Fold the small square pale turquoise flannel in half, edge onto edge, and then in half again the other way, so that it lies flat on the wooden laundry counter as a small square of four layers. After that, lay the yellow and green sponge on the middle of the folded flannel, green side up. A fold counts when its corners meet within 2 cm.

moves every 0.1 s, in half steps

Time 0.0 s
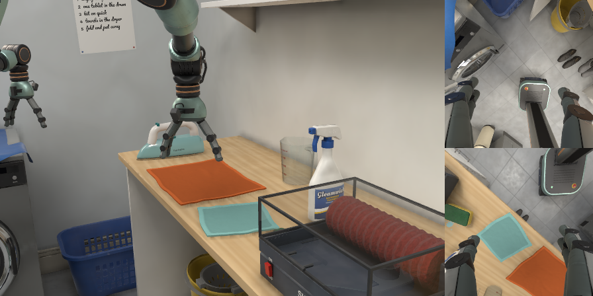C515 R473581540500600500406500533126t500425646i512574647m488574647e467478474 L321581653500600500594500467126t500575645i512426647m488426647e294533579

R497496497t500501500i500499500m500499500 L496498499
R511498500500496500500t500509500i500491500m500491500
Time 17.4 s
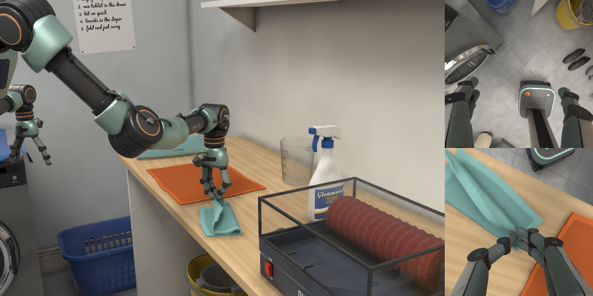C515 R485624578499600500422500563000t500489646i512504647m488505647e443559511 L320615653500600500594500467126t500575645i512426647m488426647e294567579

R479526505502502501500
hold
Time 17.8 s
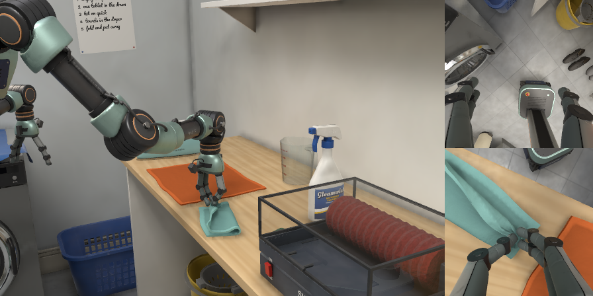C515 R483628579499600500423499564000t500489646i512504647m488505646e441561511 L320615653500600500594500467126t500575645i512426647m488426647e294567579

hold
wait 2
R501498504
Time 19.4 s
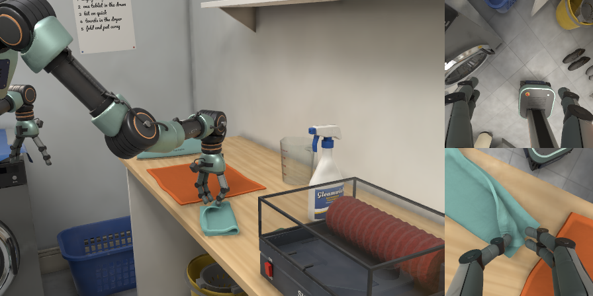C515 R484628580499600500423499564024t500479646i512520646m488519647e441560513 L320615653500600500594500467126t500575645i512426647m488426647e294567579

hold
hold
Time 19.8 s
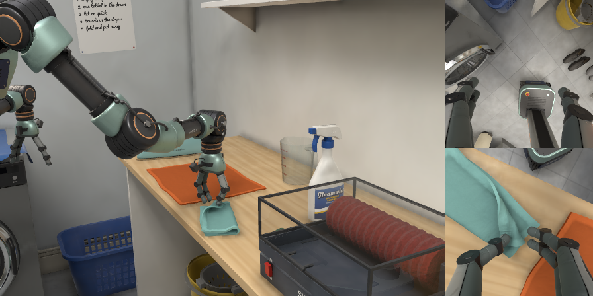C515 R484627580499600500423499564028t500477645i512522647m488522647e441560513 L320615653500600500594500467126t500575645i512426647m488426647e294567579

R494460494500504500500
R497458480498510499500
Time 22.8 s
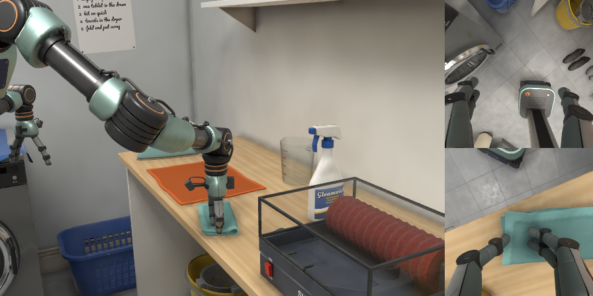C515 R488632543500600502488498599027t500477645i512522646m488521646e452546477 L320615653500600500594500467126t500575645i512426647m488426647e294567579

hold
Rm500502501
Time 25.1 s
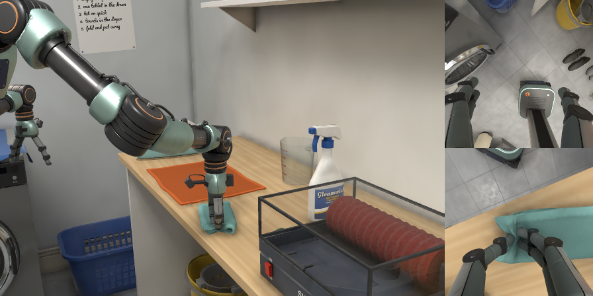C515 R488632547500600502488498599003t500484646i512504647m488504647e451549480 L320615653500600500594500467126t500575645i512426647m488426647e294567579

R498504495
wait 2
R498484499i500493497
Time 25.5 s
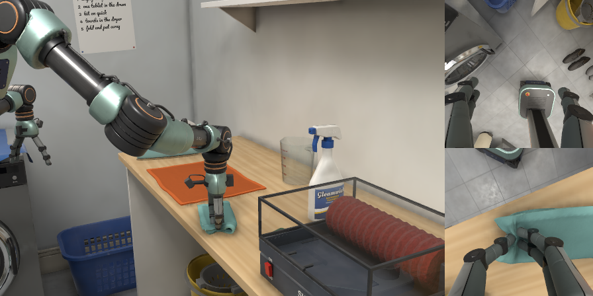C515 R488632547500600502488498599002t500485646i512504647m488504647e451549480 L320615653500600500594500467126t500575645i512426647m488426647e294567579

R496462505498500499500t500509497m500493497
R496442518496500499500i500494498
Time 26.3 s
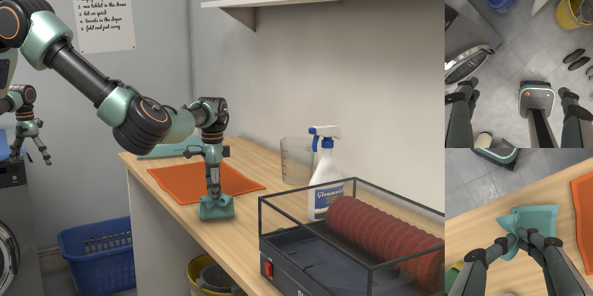C515 R486616564500600500488500599002t500485646i512504647m488504647e451552492 L320615653500600500594500467126t500575645i512426647m488426647e294567579

hold
hold
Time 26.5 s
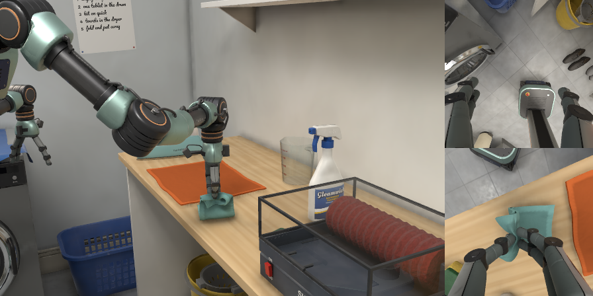C515 R485616565500600500488500599002t500485646i512504647m488504647e451553493 L321615653500600500594500467126t500575645i512426647m488426647e294567579

R499498497
R498498499
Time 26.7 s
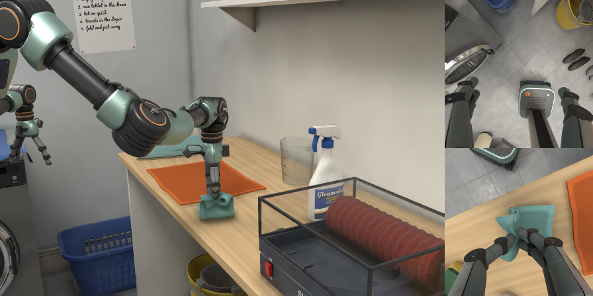C515 R486616565500600500488500599002t500485646i512504647m488504647e451553493 L320615653500600500594500467126t500575645i512426647m488426647e294567579

R497500503
R496506516
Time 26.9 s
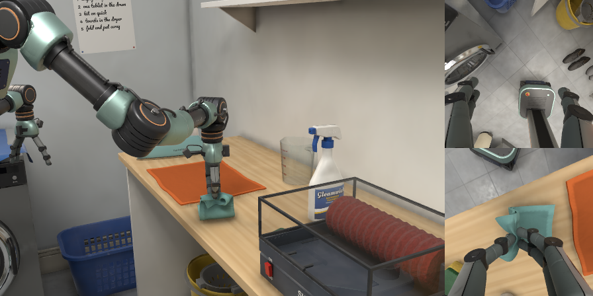C515 R486616565500600501488500599002t500485646i512504647m488504647e450553493 L320615653500600500594500467126t500575645i512426647m488426647e294567579

R494514530498500499500
R492524540
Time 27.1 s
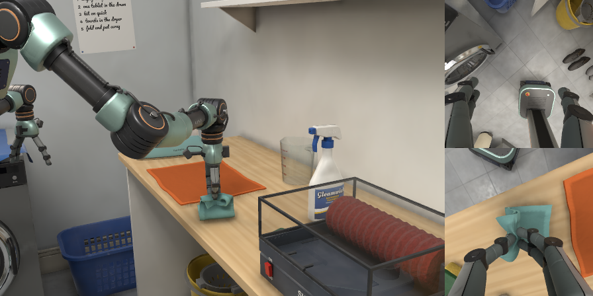C515 R485618568500600500488500599002t500485646i512504647m488504647e448555497 L320615653500600500594500467126t500575645i512426647m488426647e294567579

R491530542
R492528533500500500500
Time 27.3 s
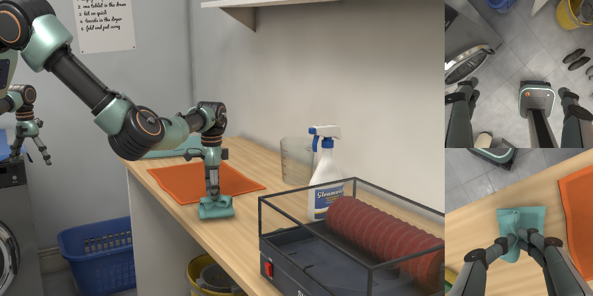C515 R485621573500600499488501599002t500485646i512504647m488504647e445558504 L320615653500600500594500467126t500575645i512426647m488426647e294567579

R494522523
R496512511
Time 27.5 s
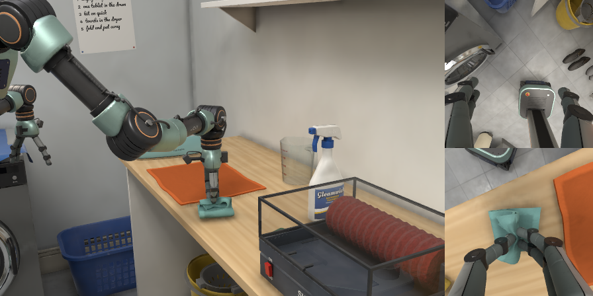C515 R484624576500600499488501599002t500485646i512504647m488504647e443560508 L320615653500600500594500467126t500575645i512426647m488426647e294567579

hold
hold
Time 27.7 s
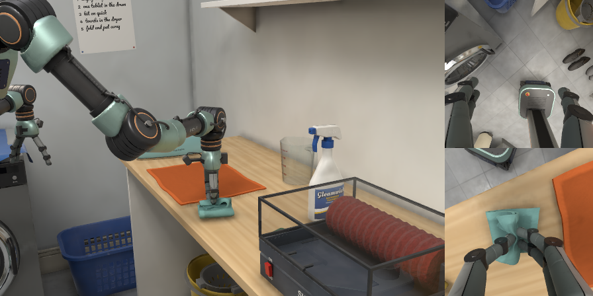C515 R484625576500600499488501599002t500485646i512504647m488504647e443560508 L320615653500600500594500467126t500575645i512426647m488426647e294567579

hold
Rt500506497i500497498m500497498
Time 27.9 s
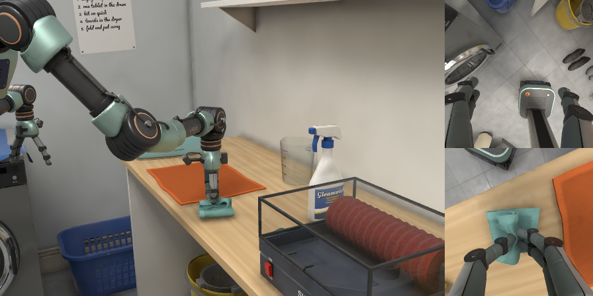C515 R484625576500600500488500599002t500485646i512504647m488504647e443560508 L320615653500600500594500467126t500575645i512426647m488426647e294567578

Rt500497499i500509500m500508500
Rt500487500i500521500m500518500
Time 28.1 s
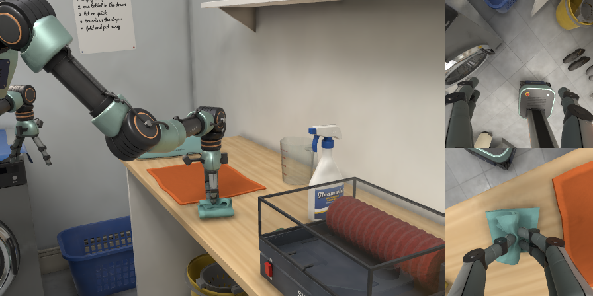C515 R484625576500600500488500599007t500484645i512508647m488509647e443560508 L320615653500600500594500467126t500575645i512426647m488426647e294567579

Rt500484500m500518499
Rt500487501i500518500m500519500
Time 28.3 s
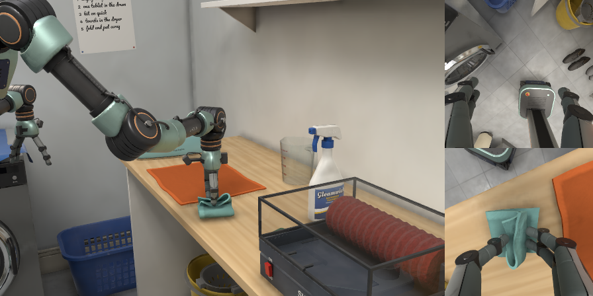C515 R484625576500600500488500599031t500473646i512522647m488521647e443560508 L320615653500600500594500467126t500575645i512426647m488426647e294567579

Rt500494500m500512500
hold
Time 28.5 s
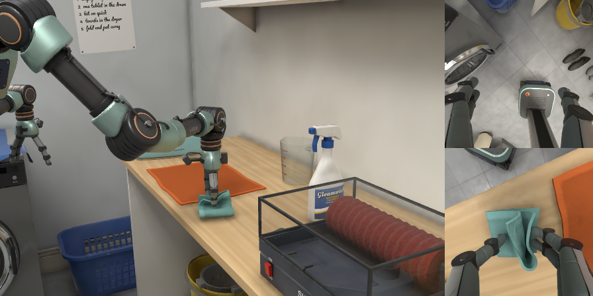C515 R484625576500600500488500599042t500469646i512528647m488528647e443560508 L320615653500600500594500467126t500575645i512426647m488426647e294567579

hold
hold
hold
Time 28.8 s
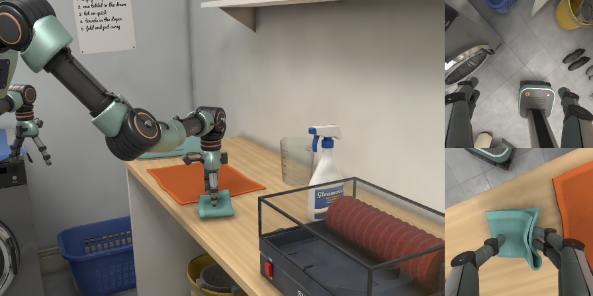C515 R484625576500600500488500599043t500469646i512530647m488530647e443560508 L320615653500600500594500467126t500575645i512426647m488426647e294567579

R497488501
R498472506
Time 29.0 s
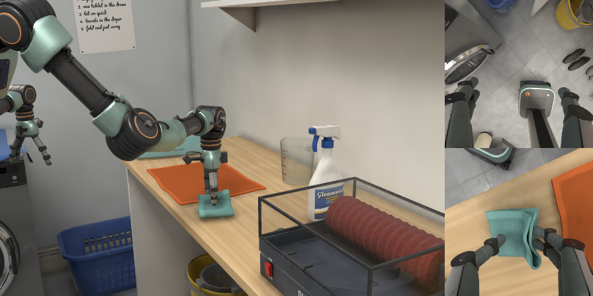C515 R484624577500600500488500599043t500469646i512530647m488530647e443560508 L320615653500600500594500467126t500575645i512426647m488426647e294567579

R499456510
R498444512
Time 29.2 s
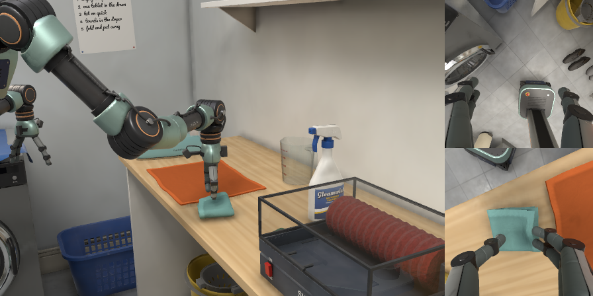C515 R484619578500600500488500599043t500469646i512530647m488530647e444559509 L320615653500600500594500467126t500575645i512426647m488426647e294567579

R496442511
R497452509
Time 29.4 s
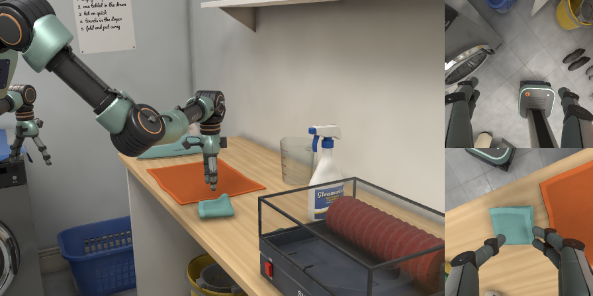C515 R484613579500600500488500599043t500469646i512530647m488530647e445558509 L320615653500600500594500467126t500575645i512426647m488426647e294567579

R496468505
hold
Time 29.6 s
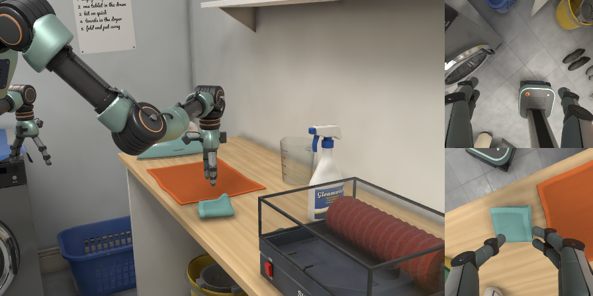C515 R484610580500600500488500599043t500469646i512530647m488530647e446557510 L320615653500600500594500467126t500575645i512426647m488426647e294567579

R498494499
hold
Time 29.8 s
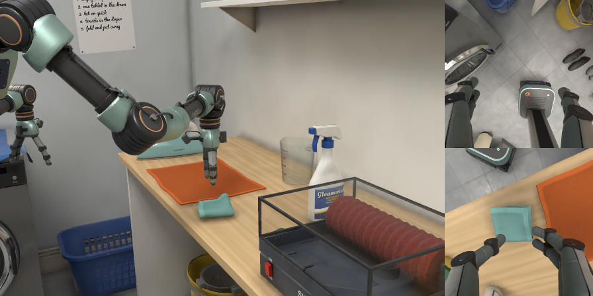C515 R484610580500600500488500599043t500469646i512530647m488530647e446557510 L320615653500600500594500467126t500575645i512426647m488426647e294567579

hold
R513500477501510498500t500492500i500508500m500508500
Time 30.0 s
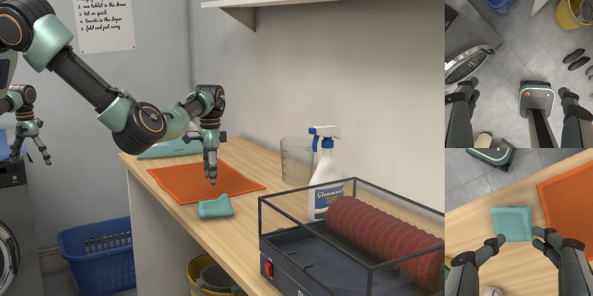C515 R484610580500600500489500599044t500469646i512530647m488530647e446557510 L320615653500600500594500467126t500575645i512426647m488426647e294567579

R530502453499518497500t500483500i500516500m500516500
R545502433497526497500t500482500i500518500m500518500
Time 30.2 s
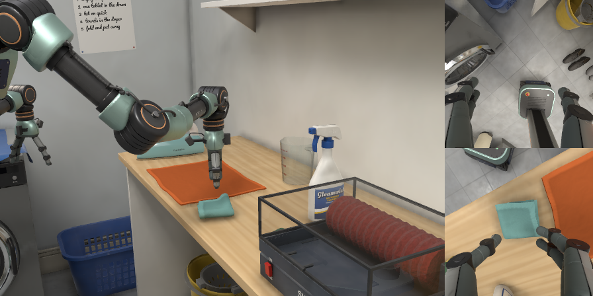C515 R488611574501600499497501600064t500458646i512540647m488540647e448555506 L320615653500600500594500467126t500575645i512426647m488426647e294567579

R556502422498532495500
R563502414498536493500
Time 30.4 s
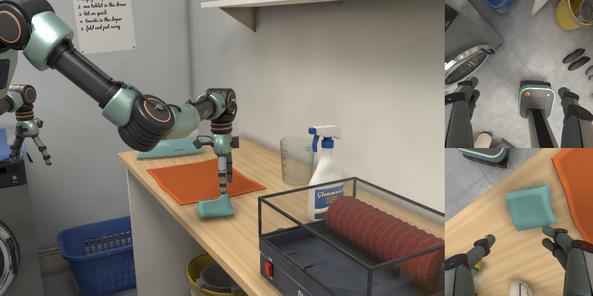C515 R495611565503600498510502599080t500451646i512548647m488548647e452552499 L320615653500600500594500467126t500575645i512426647m488426647e294567579

R563502414498536493500
R561504413498536493500
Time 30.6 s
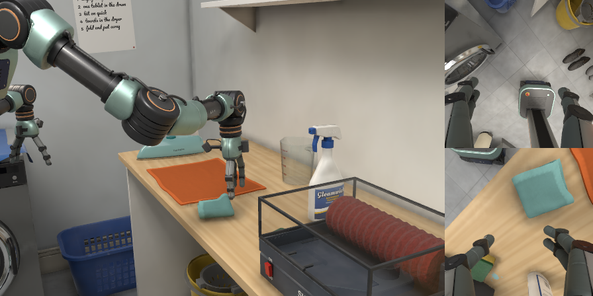C515 R502612556505600496524502597082t500450646i512549647m488549647e456546492 L321615653500600500594500467126t500575645i512426647m488426647e294567579

R561506412498536495500
R561506413498534495500
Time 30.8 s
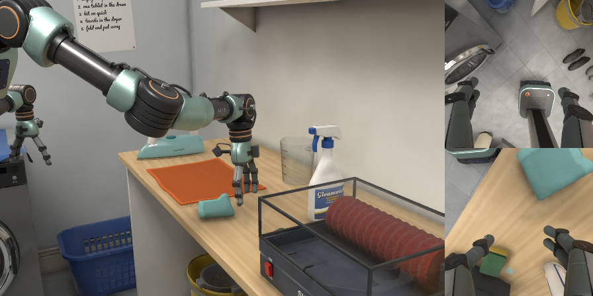C515 R509613547506600495536503593082t500450646i512549647m488549647e459541487 L320615653500600500594500467126t500575645i512426647m488426647e294567579

R563506412498536493500
R561506413498536493500
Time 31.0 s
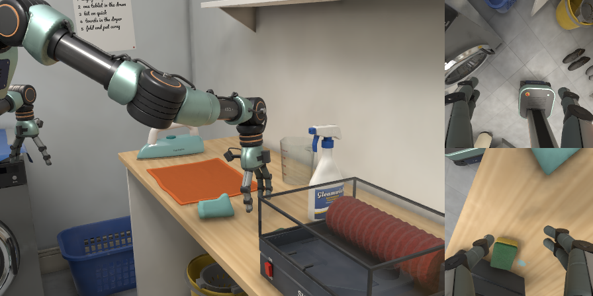C515 R516614537508599493549502587082t500450646i512549647m488549647e461536483 L320615653500600500594500467126t500575645i512426647m488426647e294567579

R561506413498536493500
R554506421498532495500
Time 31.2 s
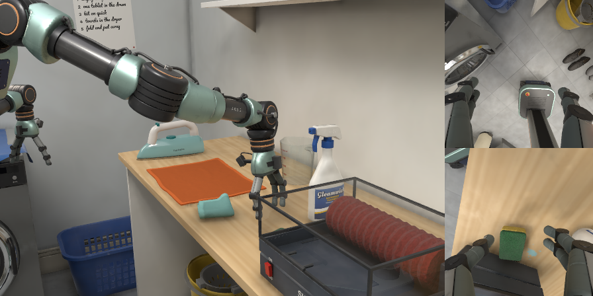C515 R523615528509599491560502580082t500450646i512549647m488549647e462532481 L321615653500600500594500467126t500575645i512426647m488426647e294567579

R549506428498528495500
R539504444498522495500
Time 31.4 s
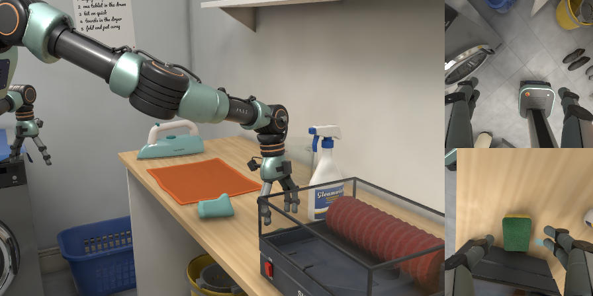C515 R528616521509599490567501574082t500450646i512549647m488549647e463531481 L321615653500600500594500467126t500575645i512426647m488426647e294567579

R527502459499516496500
R513500477499510497500
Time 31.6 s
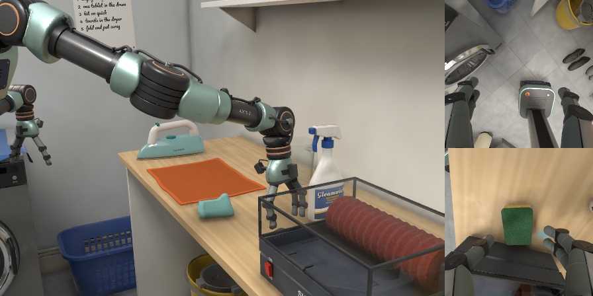C515 R531616517510599489571500570082t500450646i512549647m488549647e463531481 L321615653500600500594500467126t500575645i512426647m488426647e294567579

hold
hold
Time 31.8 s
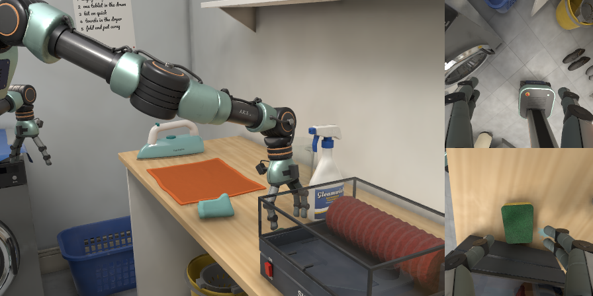C515 R531616517510599488572501569082t500450646i512549647m488549647e463531481 L321615653500600500594500467126t500575645i512426647m488426647e294567579

hold
hold
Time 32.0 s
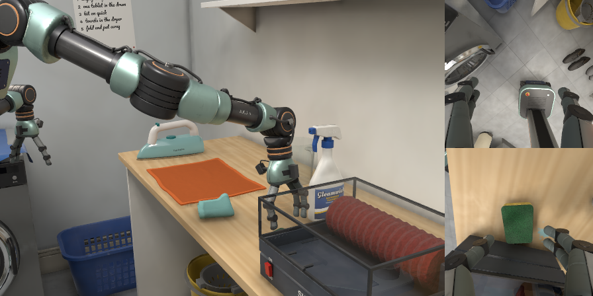C515 R531616517510599488572501569082t500450646i512549647m488549647e463531481 L320615653500600500594500467126t500575645i512426647m488426647e294567579

R494516498
R493536495
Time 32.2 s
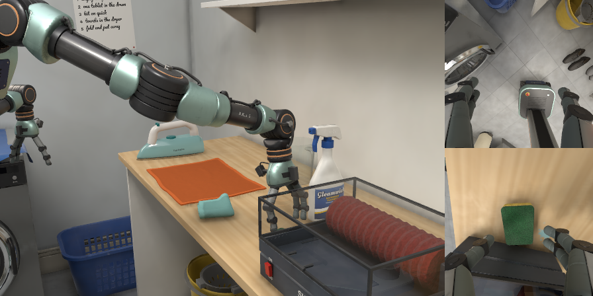C515 R531618517510599488572501570082t500450646i512549647m488549647e463532482 L320615653500600500594500467126t500575645i512426647m488426647e294567579

R496548494
R498548495
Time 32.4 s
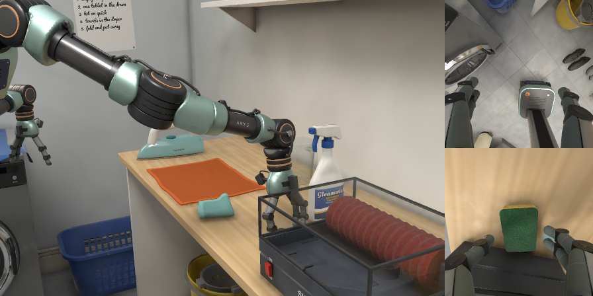C515 R531624516510599488572501570082t500450646i512549647m488549647e461536484 L320615653500600500594500467126t500575645i512426647m488426647e294567579

R498544495
R499532496
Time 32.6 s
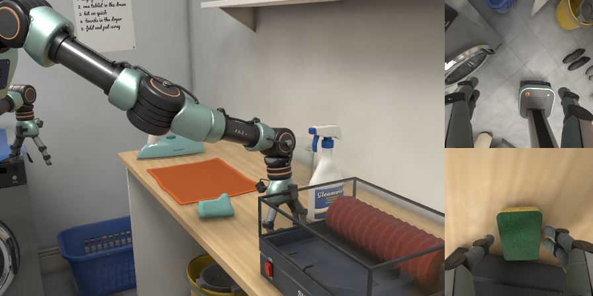C515 R531629516510599488572501570082t500450646i512549647m488549647e460540488 L321615653500600500594500467126t500575645i512426647m488426647e294567579

R499516497
hold
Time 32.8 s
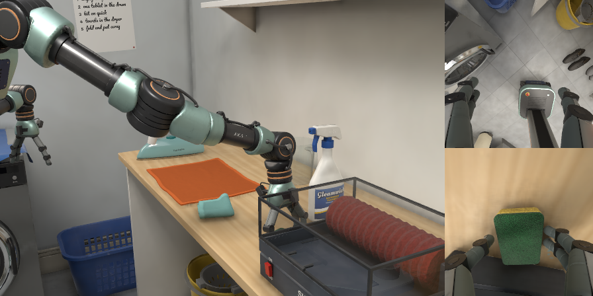C515 R531631516510599488572501570082t500450646i512549647m488549647e459541490 L321615653500600500594500467126t500575645i512426647m488426647e294567579

hold
hold
Rt500509500i500492500m500492500
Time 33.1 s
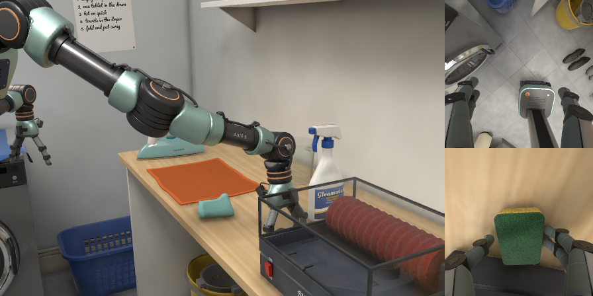C515 R531631516510599488572501570082t500450646i512549647m488549647e459541490 L320615653500600500594500467126t500575645i512426647m488426647e294567579

Rt500513500i500489500m500489500
Ri500488500m500489500
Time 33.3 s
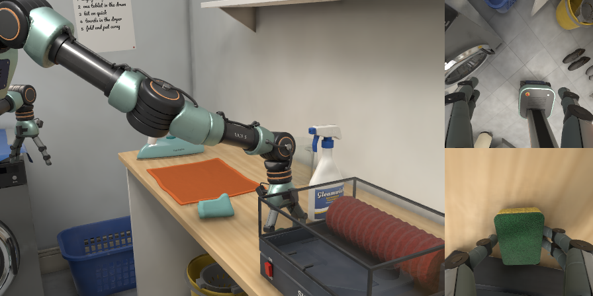C515 R531631516510599488572501570065t500459646i512541647m488541647e459541490 L320615653500600500594500467126t500575645i512426647m488426647e294567579

Rt500507500i500488500m500488500
Rt500501500i500498500m500498500
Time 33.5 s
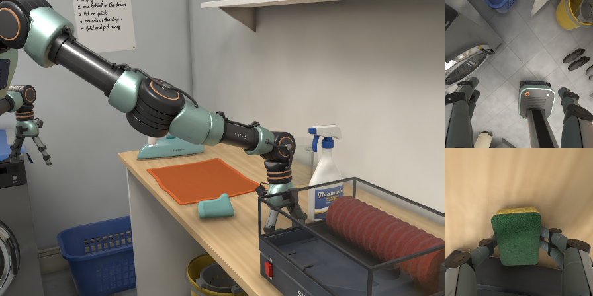C515 R531631516510599488572501570059t500461646i512536647m488537647e459541490 L320615653500600500594500467126t500575645i512426647m488426647e294567579

Rt500508499i500495499m500494499
Rt500515497i500491498m500491498
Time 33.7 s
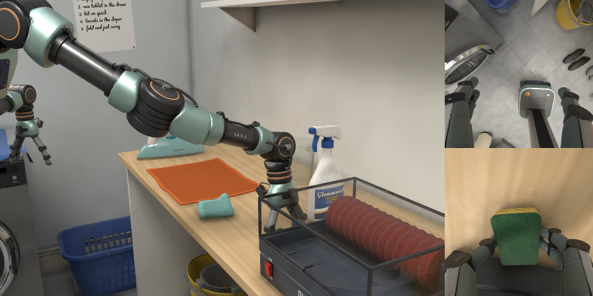C515 R531631516510599488572501570056t500463646i512536647m488536647e459541490 L320615653500600500594500467126t500575645i512426647m488426647e294567579

Rt500516497i500489498m500489498
Rt500514497i500489498m500489498
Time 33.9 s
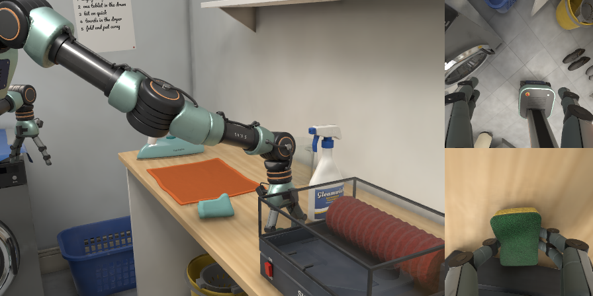C515 R531631516510599488572501570046t500469645i512532646m488533646e459541490 L320615653500600500594500467126t500575645i512426647m488426647e294567579

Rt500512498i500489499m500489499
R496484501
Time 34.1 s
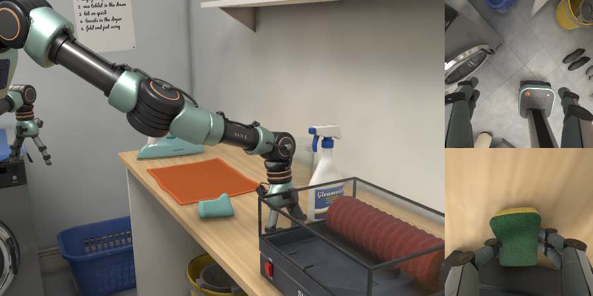C515 R531631516510599488572501570041t500472644i512529646m488530646e459541490 L320615653500600500594500467126t500575645i512426647m488426647e294567579

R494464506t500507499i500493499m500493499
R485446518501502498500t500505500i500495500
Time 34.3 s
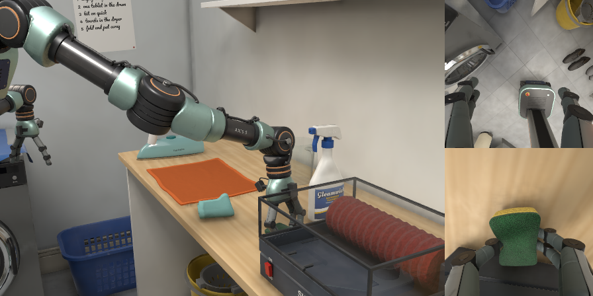C515 R530626517510599488572501569040t500472645i512528646m488529646e460540487 L321615653500600500594500467126t500575645i512426647m488426647e294567579

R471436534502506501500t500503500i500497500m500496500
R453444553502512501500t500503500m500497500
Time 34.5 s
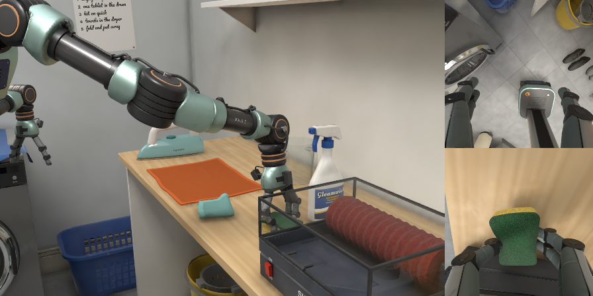C515 R527620522510599489574500567042t500470645i512529647m488529646e461535483 L321615653500600500594500467126t500575645i512426647m488426647e294567579

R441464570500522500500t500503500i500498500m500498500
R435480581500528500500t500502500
